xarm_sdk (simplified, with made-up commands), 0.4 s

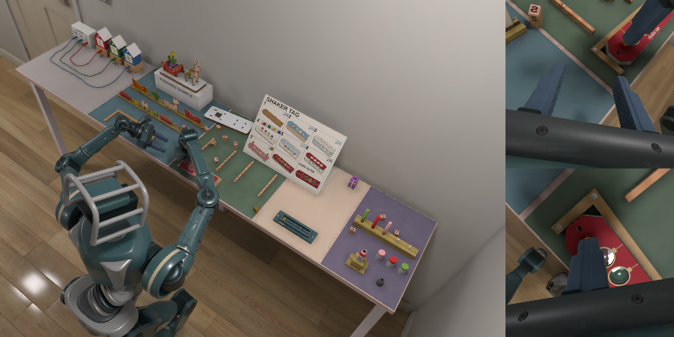R 546 126 42, 9 18 -98, 89 -45 0, 0. L 537 252 75, 45 -69 -58, -84 -55 0, 55. Base. Camera -359 -724 1518, 55 31 -77, 57 -82 8
right.set_servo_cartesian([545.8, 125.6, 41.7, -179.9, -11.7, 63.1])
right.set_gripper_position(0)
left.set_servo_cartesian([536.8, 252.1, 74.8, 180.0, -54.9, -56.9])
left.set_gripper_position(422)
base.move(0.0, 0.0, 0.0)

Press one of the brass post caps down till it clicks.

right.set_servo_cartesian([546.5, 126.2, 21.1, -180.0, -11.9, 63.1])
left.set_servo_cartesian([536.9, 251.8, 74.8, 180.0, -54.9, -56.8])
